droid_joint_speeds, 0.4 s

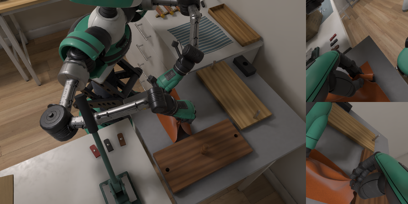R joints 101 77 -71 110 101 -69 -9, 517 -264 975, 0 1 -100, 73 68 1, 0, tips 18 41 123, 24 54 126, 5 49 123, -10 43 56, -22 41 51. L joints 114 8 -93 83 133 -70 -63, 401 -147 935, 0 -1 -100, 66 76 -1, 0, tips 17 -41 123, 24 -53 126, 7 -51 125, -10 -43 56, -22 -42 51. Torso joints 163. Base. Camera 608 -748 1784, -22 52 -82, 92 40 0

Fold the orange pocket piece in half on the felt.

[0.05, 0.06, 0.06, 0.00, 0.08, -0.10, -0.03, 1.00, 0.000, 0.000, 0.000, 0.000, 0.000, 0.000, 0.000, 0.000, 0.000, 0.000, 0.000, 0.000, 0.000, 0.000, 0.000, 0.14, 0.00, 0.08, 0.11, 0.02, 0.07, 0.29, 1.00, 0.000, 0.000, 0.000, 0.000, 0.003, 0.001, -0.002, 0.002, 0.001, 0.000, 0.000, 0.000, 0.000, 0.000, 0.000, 0.001, 0.000, 0.000, 0.000]
